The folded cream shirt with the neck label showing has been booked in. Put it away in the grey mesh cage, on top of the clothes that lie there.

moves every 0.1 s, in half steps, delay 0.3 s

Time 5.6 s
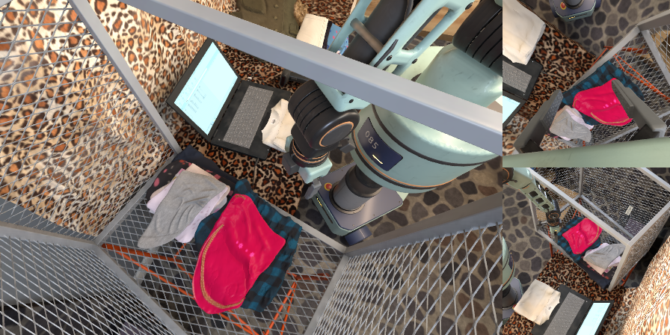C565 R523627302500600500542500409080e566486321

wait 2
R500500502
R498504506500502500500
R498508512500506498500
R496510518500508498500
R496512524500510496500
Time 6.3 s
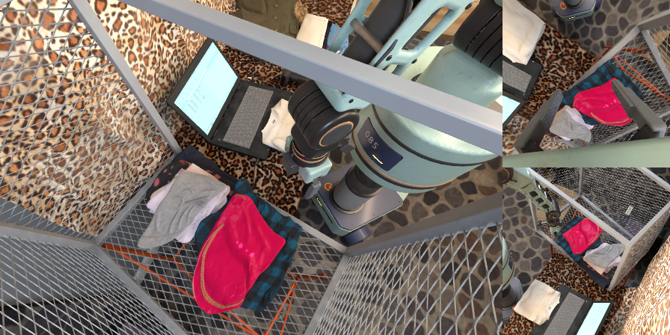C565 R523627302500600500542500409080e566486321

R494516528502512496500e476510514
R494520532502514496500
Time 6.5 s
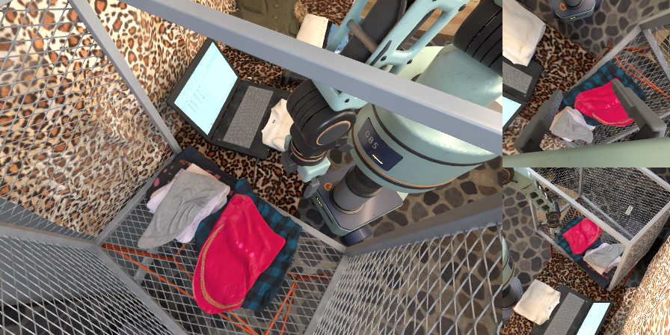C565 R522629303501600500540500408080e566486321

R494522538500516496500
R496524544500518494500
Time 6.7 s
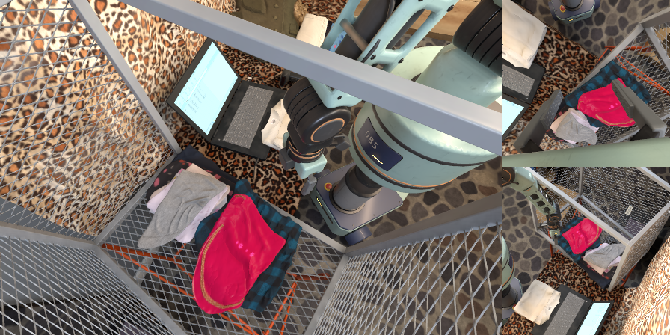C565 R522629305501600500538499407080e564487322

R496528548500520492500e462518526
R496532550500522492500e458520532
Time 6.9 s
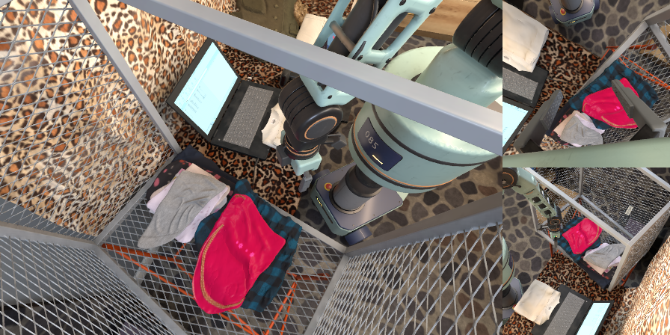C565 R521632308503600501532499405080e561488323

R498532554500524492500e458522538
R502534558500526492500e458524540
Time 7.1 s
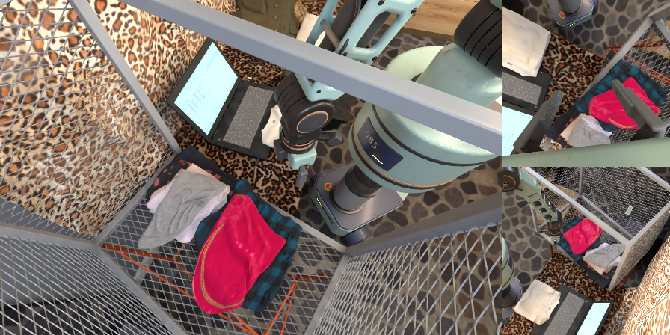C565 R521634313505600500526499403080e559489325

R504536560500528492500e458526546
R506540562500530490500e456528552
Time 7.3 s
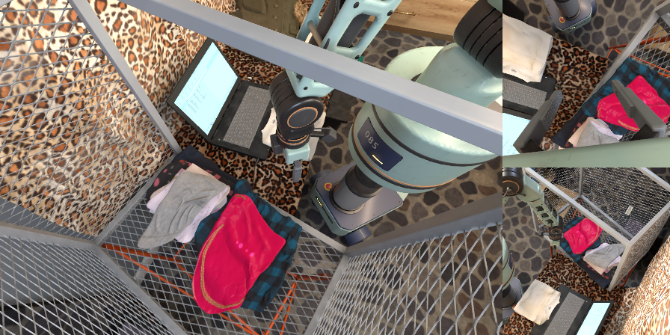C565 R520637317508600500519498402080e555491328

R510540564498532490500e456530560
R512540564498532490500e458532566
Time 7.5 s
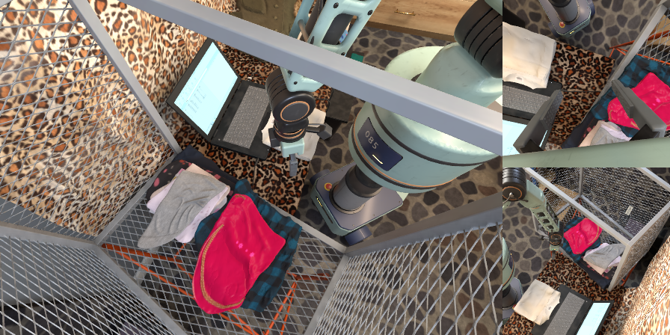C565 R520641323511599499510498401080e551493332

R516542566496534490500
R520544564496536488500
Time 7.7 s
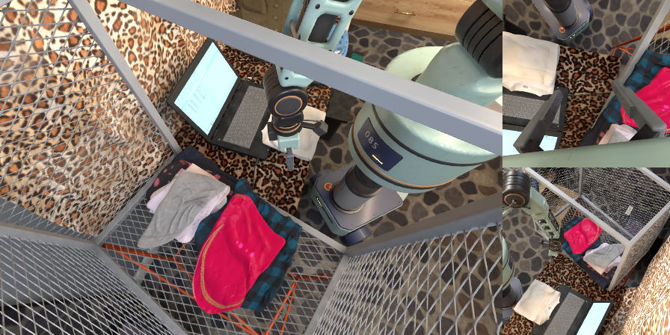C565 R521645329514599497500497400080e546496336

R524542564496536488500e468538584
R526542562494538488500e474540592
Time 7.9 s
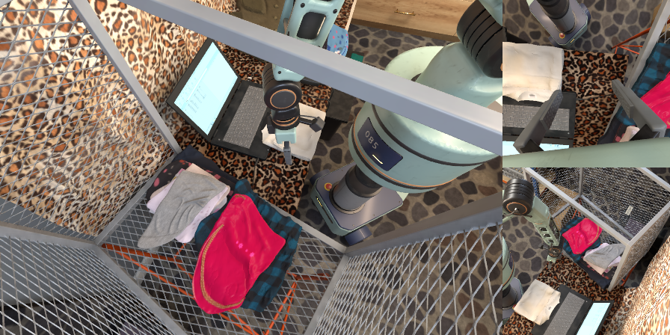C565 R522649335517598495489497401080e542499342

R530542560494538488500e480542598
R532542558494540488500e486544600
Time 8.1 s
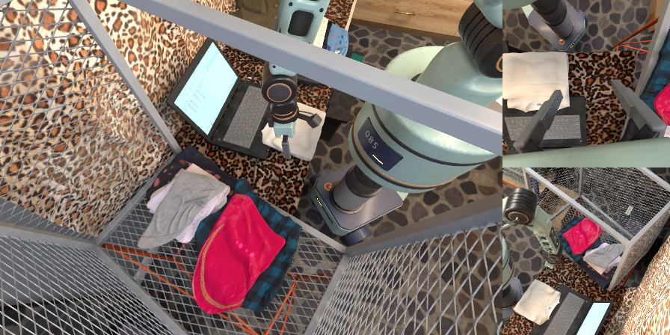C565 R523652340519598492480496402080e538502349

R534542552492540490500
R536540550492542490500
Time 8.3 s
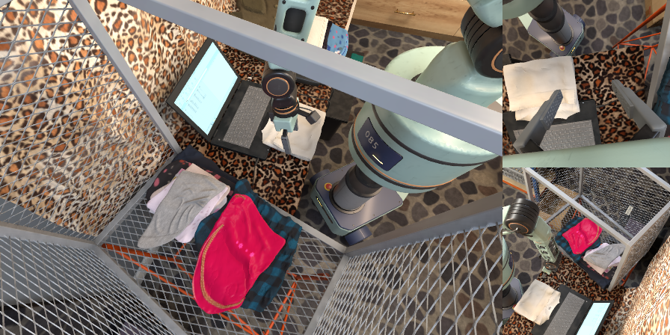C565 R525656345522597488468496405080e536506358

R536540546490542490500e508548608
R536538540490542490500e518548610
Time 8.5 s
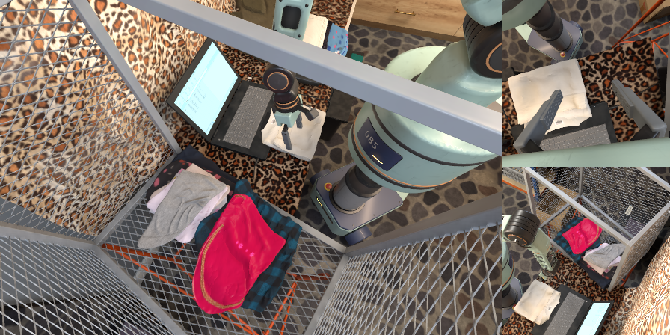C565 R529661352524595482453495412080e534510367

R536536536490542490500e526550614
R538532534490542490500e534548608
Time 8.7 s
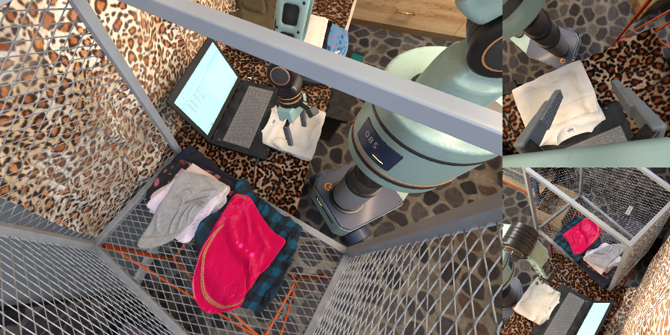C565 R533665357525594476441495420080e534515377

R536530528488540492500e542548606
R534530524488540492500e550550602
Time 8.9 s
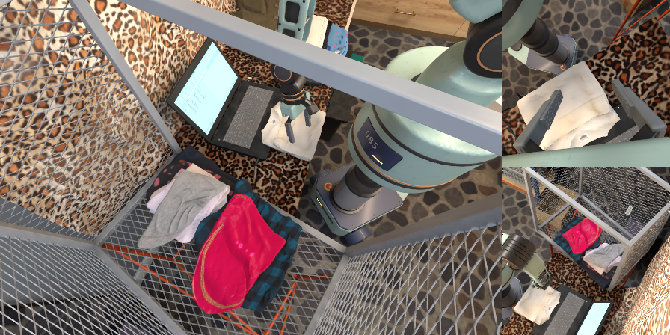C565 R536669361524592469430494429080e535519388

R530528522488540492500e556550598
R528526518488540494500e562550594
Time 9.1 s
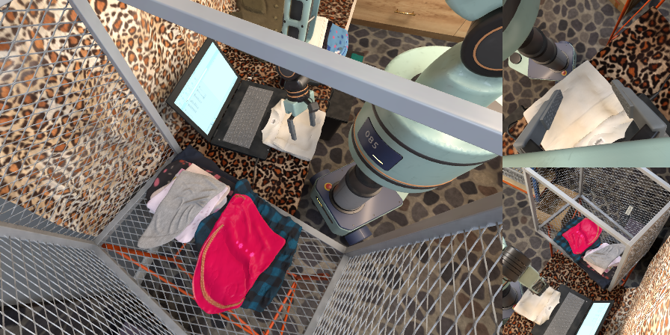C565 R539672364522590463421495439080e538524398

R526522516488540494500e570548590
R522520512486540494500e572548584
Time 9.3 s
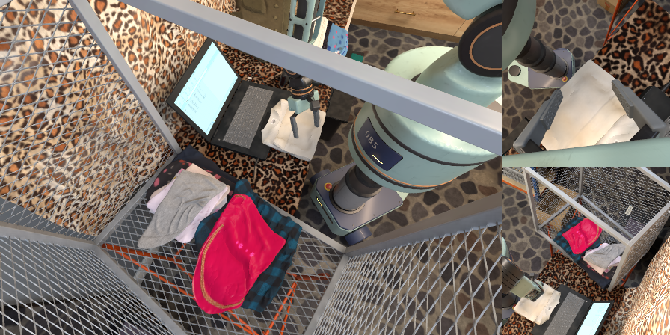C565 R542675366519588457413495451080e542529408

R518518512486538496500e576548576
R516516510488536496500e580546570
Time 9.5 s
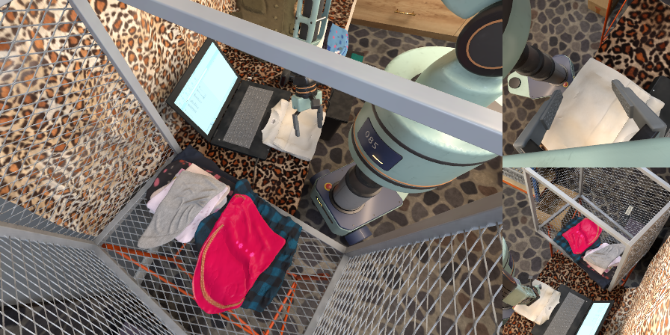C565 R545677368515586451407495463080e547533417

R514514510488536498500e580544562
R512512508488534498500e578542554
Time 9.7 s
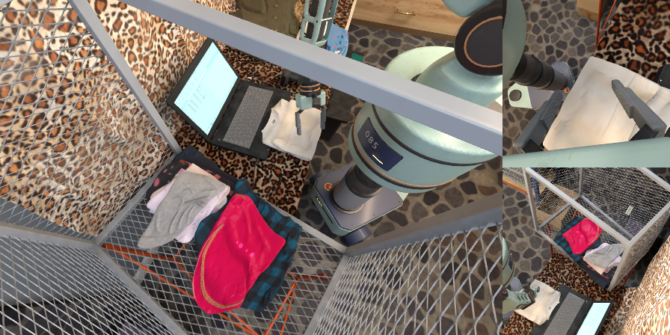C565 R546679369511584447404495472080e554538425

R508510508490532498500e578538548
R506510508490530498500e576540542
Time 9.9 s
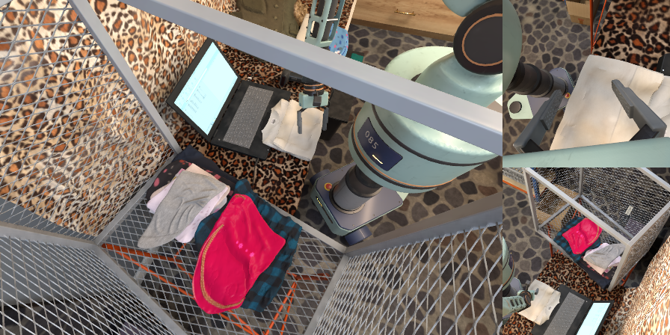C565 R548681370504581441401496487080e561542432

R504508506490528498500e572538536
R504506508490528500500e570534530
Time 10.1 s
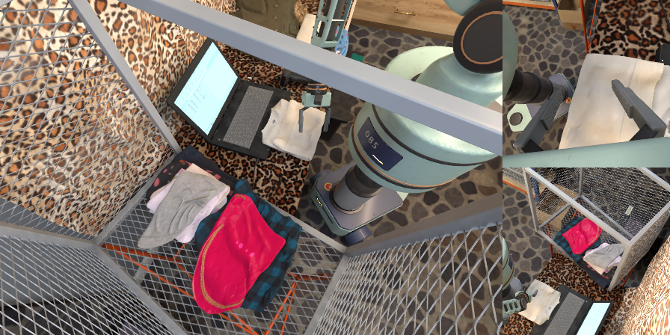C565 R549682371499579439400496496080e569546437

R502504508490526500500e568532526
R502502508492522500500e564526522
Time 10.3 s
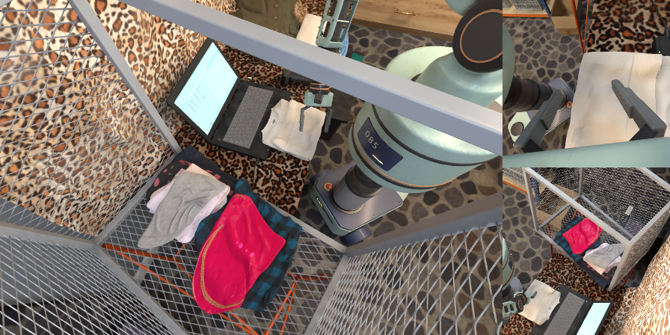C565 R550683372492577436400497508080e576550442

R500502506492520500500e558526518
R498502506494518500500
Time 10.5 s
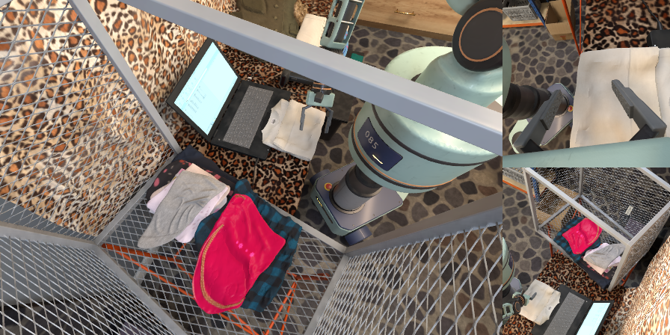C565 R550683373487575435402498517080e582553445

R498502504494516500500
R498502506496512500500
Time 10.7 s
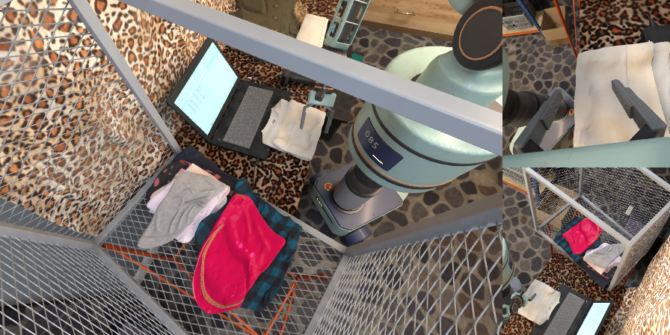C565 R550684373483573434403499523080e588556447

R500502504496510500500
R500500504498508500500
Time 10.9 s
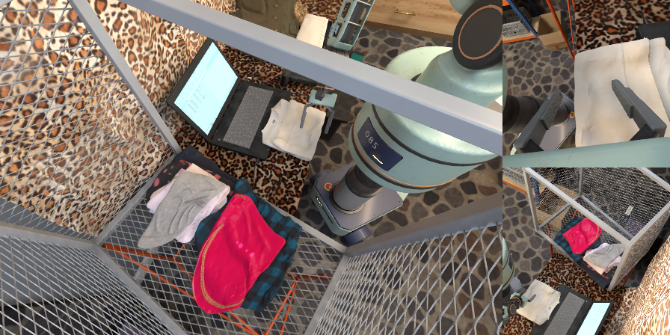C565 R550684374478571433405499530080e593558448

R500500502498506500500
hold
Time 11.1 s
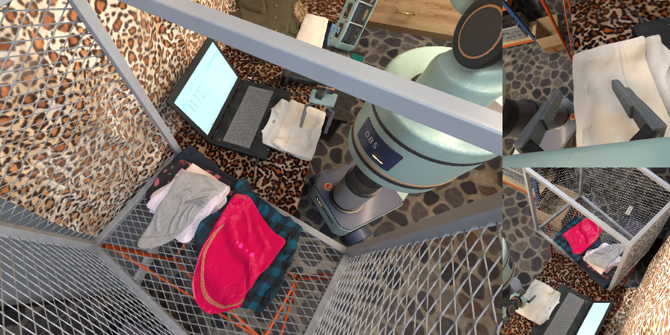C565 R550684374476570433406500534080e596560449

hold
hold
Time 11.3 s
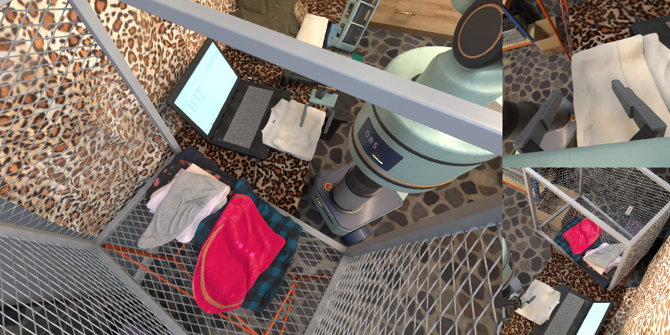C565 R550684375474570433407500536080e598561449

R500500500
R500504500
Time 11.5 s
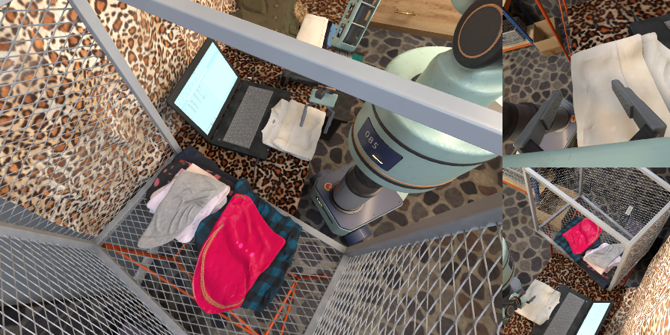C565 R550684375474570433407500537080e599561450

R502510502
R504512502
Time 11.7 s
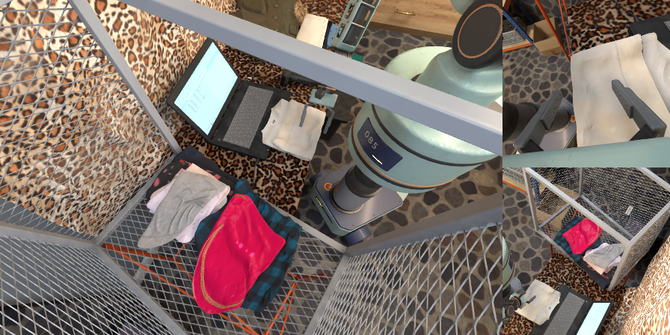C565 R549684375474570433407500537080e599561450

R500512498500500502500
R496512496
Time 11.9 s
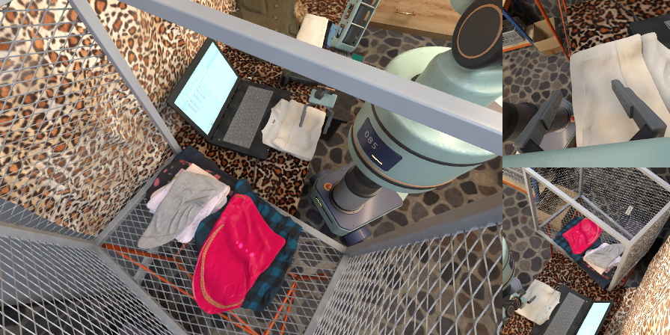C565 R549685375474570433407500537080e599562450

R496512498
R498512500
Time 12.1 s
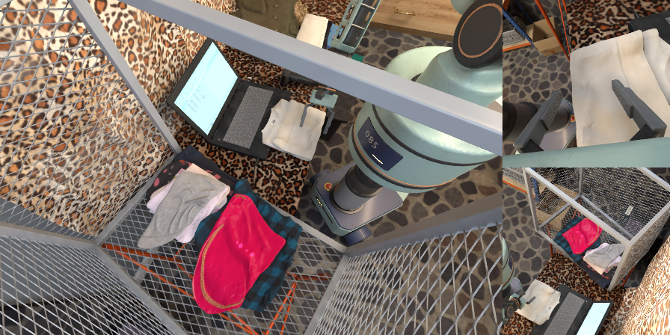C565 R550686375473570433407500537080e600563450

R500512500
R498514500
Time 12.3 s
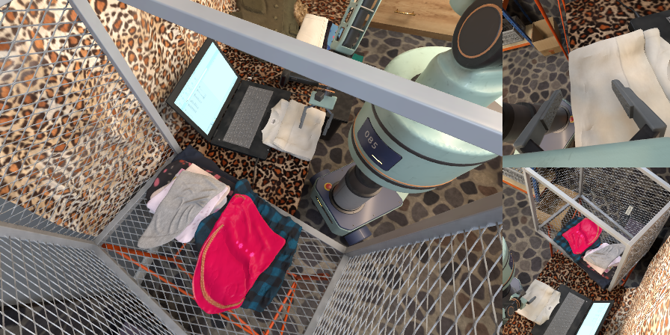C565 R549687375473569433407500537080e600564450

R500512502
R500512502
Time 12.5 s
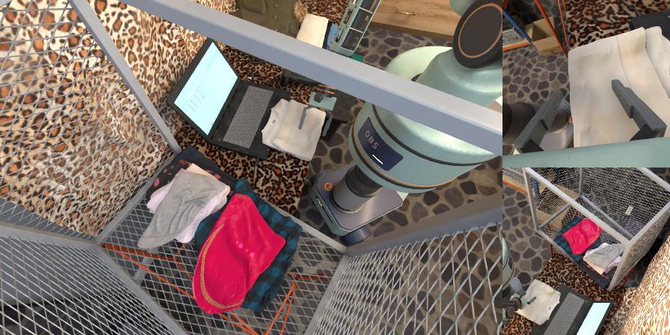C565 R549689375473569433407500537080e599566450

R500512500
R500512500
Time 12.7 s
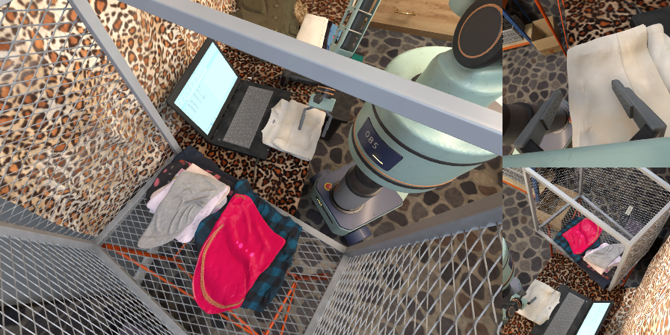C565 R549690375473569433407500537080e599567450

R500512500
R500512500
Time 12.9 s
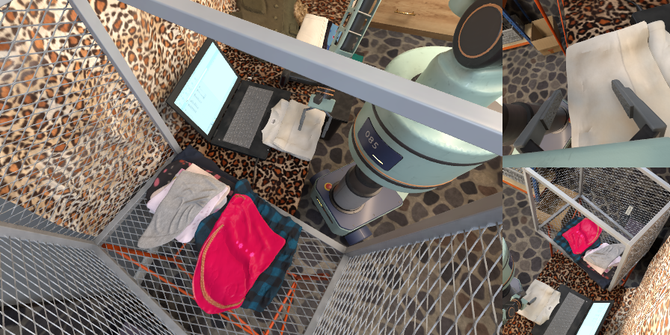C565 R549691375473569433407500537080e599568450

R500514500
R502512500
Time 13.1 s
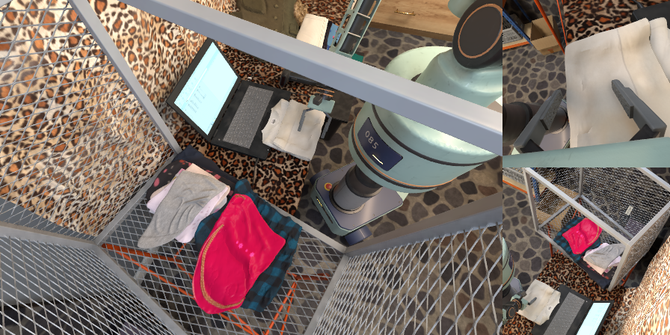C565 R549692375473569433407500537080e599569450

R502512500
R500512500
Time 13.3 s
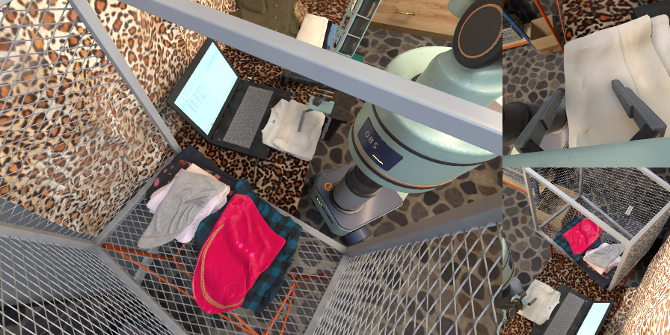C565 R549694375473569433407500537080e599571450

R500498500
R502498500
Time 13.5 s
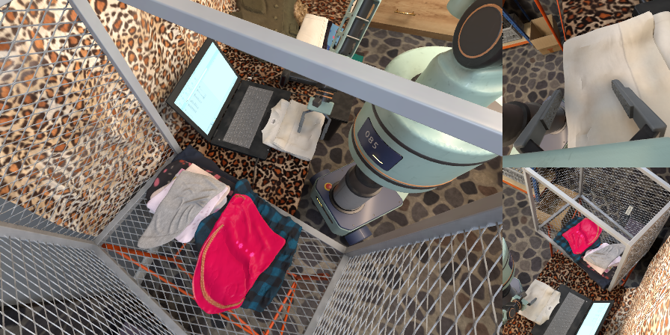C565 R549695375473569433407499537080e599572450

hold
hold
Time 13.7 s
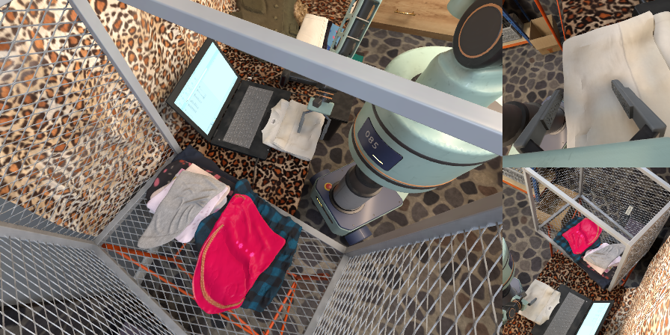C565 R549695375472569433407498537079e599573450

hold
hold
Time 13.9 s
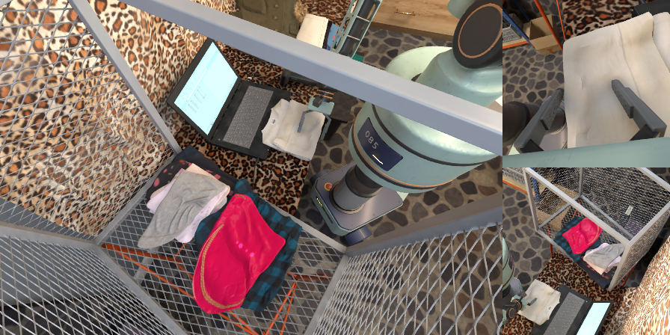C565 R549695375472569433407499537080e600572450

R496504500500500498491
R492506500500500498481
R490508498
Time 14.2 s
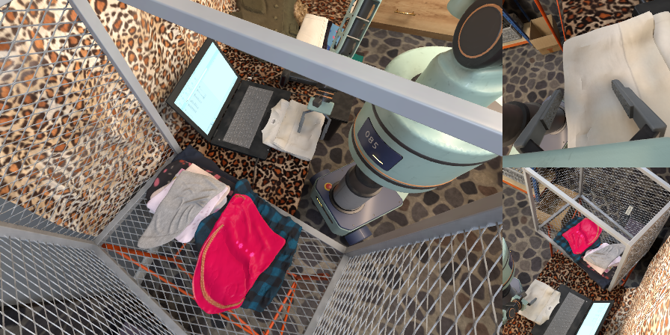C565 R549695375472569433407499537080e599572450

R488510498500500500473
R488510498
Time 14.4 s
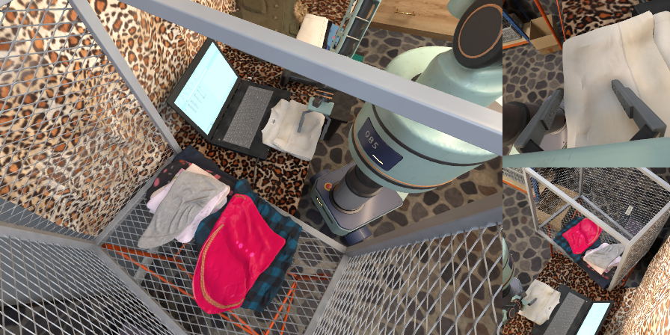C565 R549695375473569433407499537079e599572450

R488506498500500498490
R488504500
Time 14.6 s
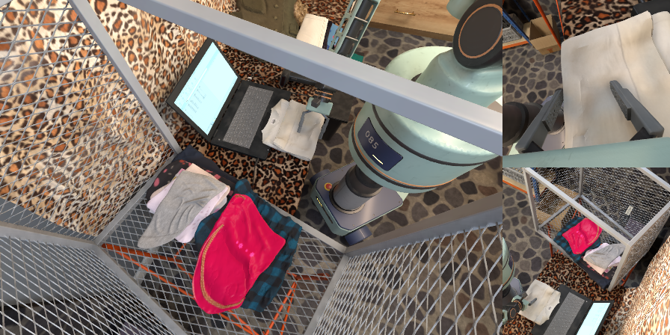C565 R547695375473569433407499537065e598572450

R488504498500500500490
R490504500
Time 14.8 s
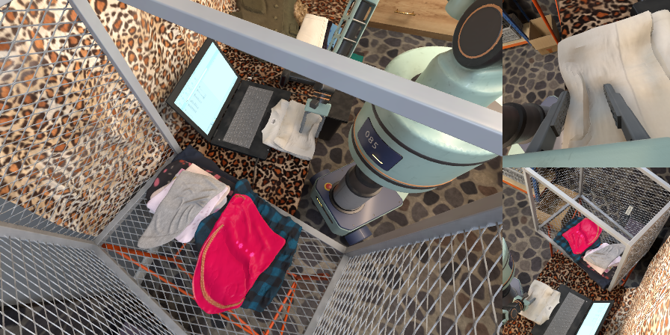C565 R546696375473569433407499537047e597574450

R490506498500500500490
R488506498
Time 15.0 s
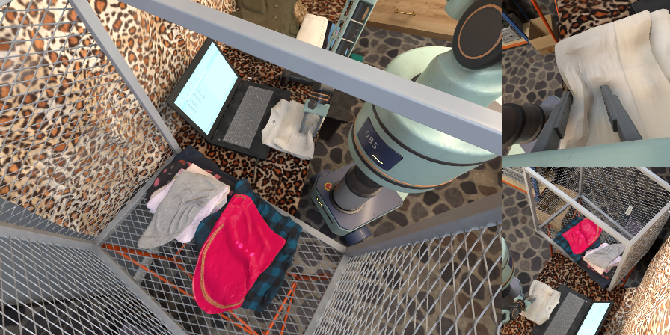C565 R545697375473569433407500537039e595574450

R488504498500500500490
R488504498
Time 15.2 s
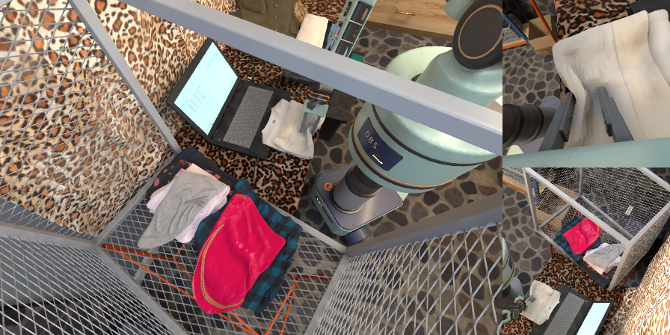C565 R544697374473569433407500537029e595575449

R490506500500500500494
R490506500500500500494
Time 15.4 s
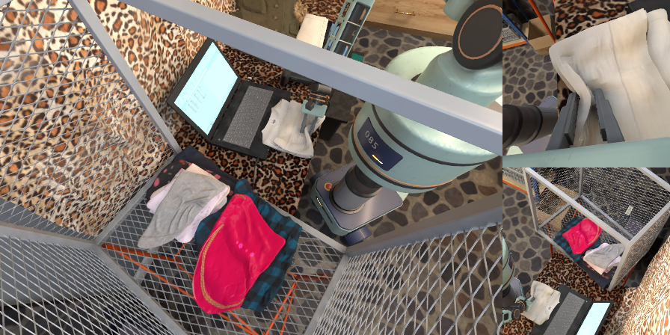C565 R543698374473569433407500537018e594575449

R490504500
hold
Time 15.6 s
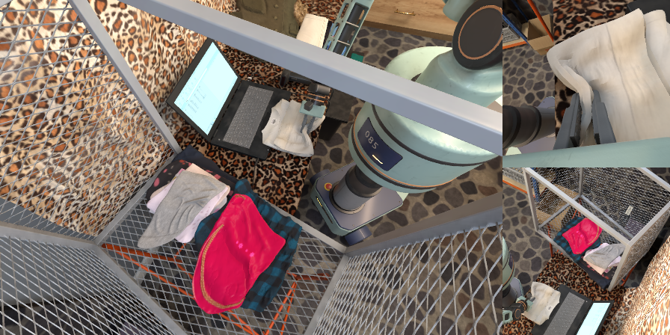C565 R542698374473569433407500537009e593575449

hold
hold
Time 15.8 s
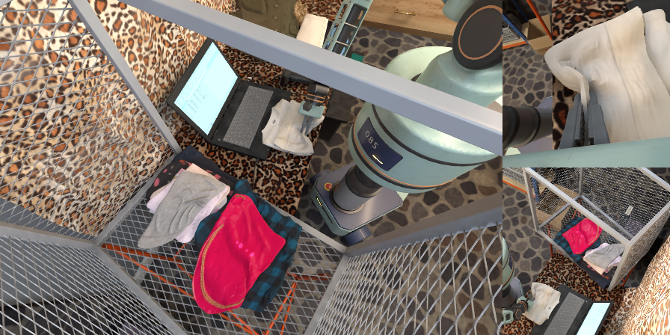C565 R541699374473569433407500537005e592576449

hold
hold
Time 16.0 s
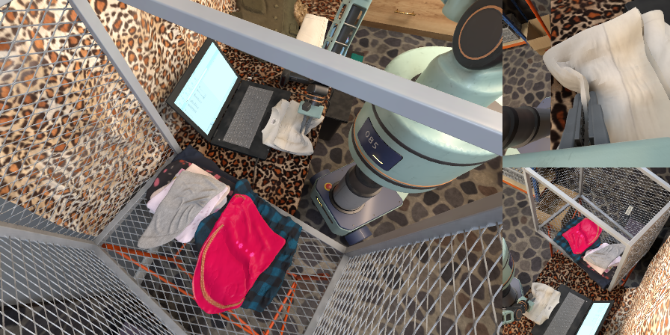C565 R541699374473569433407500537005e591576449

R496488500
R494470500
R492446502
R490428504
R484410506
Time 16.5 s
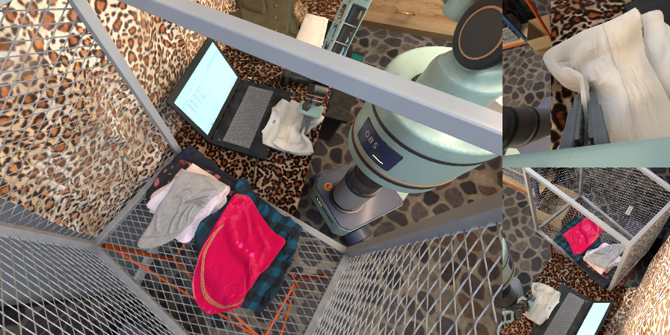C565 R541698374473569433407500537005e591576449

R478400508
R474392510500500500500
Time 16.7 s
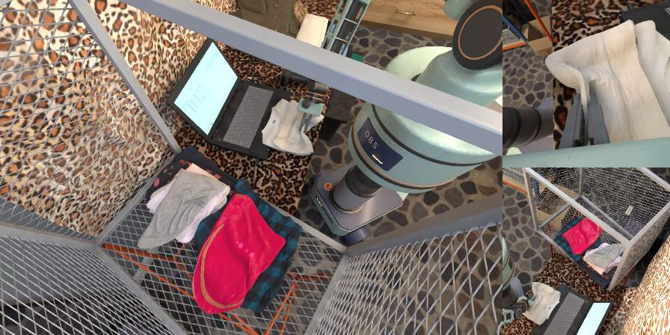C565 R540694374473569433407500537005e591571449

R468388512
R464388512
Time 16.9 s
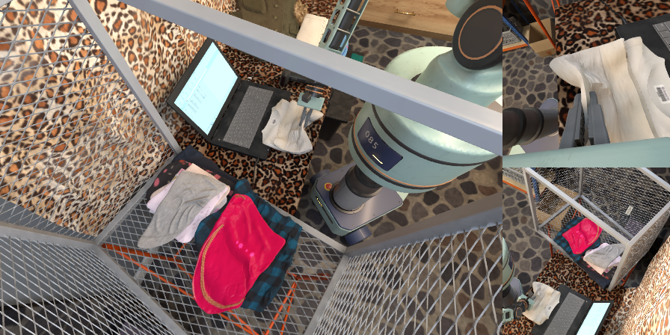C565 R538686375473569433407500537005e591563448

R462388510
R458390502498502500500e500402462
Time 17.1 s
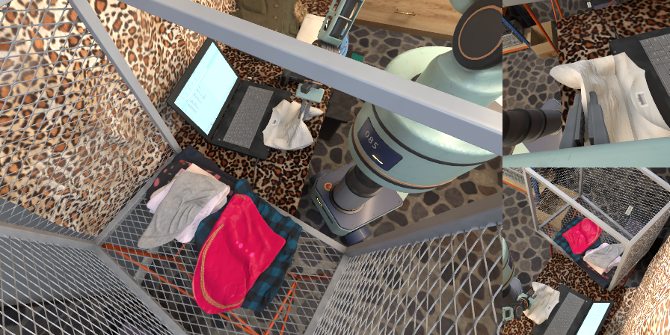C565 R536676376473569433407500537005e590553447

R452392490498504500500e502414462
R444400474498506500500e494426462
